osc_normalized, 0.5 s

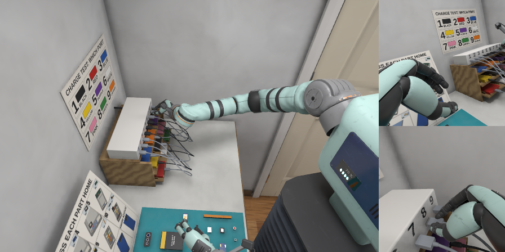R 505 -587 194, 79 -27 -55, -32 -95 2, 2, tips 12 29 104, 13 50 105, 6 38 53. L 451 -66 208, 3 -72 -69, -78 42 -47, 26, tips 13 -20 104, 18 -58 105, 4 -58 105. Base. Camera 509 192 875, -14 -69 -71, -98 19 0

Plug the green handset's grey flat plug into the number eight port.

[0.021, -0.007, -0.003, 0.000, 0.000, 0.000, 1.00, 0.000, 0.000, 0.000, 0.000, 0.000, 0.000, 0.000, 0.000, 0.000, 0.000, 0.000, 0.000, 0.000, 0.000, 0.000, 0.35, 0.000, 0.000, 0.000, 0.000, 0.000, 0.000, 0.000, 0.000, 0.000, 0.000, 0.000, 0.000]
